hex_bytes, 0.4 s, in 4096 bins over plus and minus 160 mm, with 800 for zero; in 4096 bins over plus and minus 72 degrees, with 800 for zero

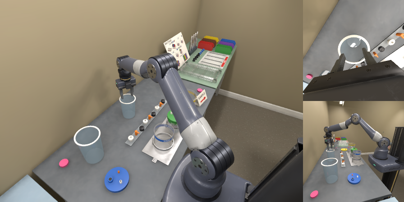R -144 615 811, -1 100 0, 87 0 49, 55. Base. Camera 1636, 1 63 78, 100 -2 0

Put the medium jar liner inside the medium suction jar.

80581D9287F77FB80057A800800800
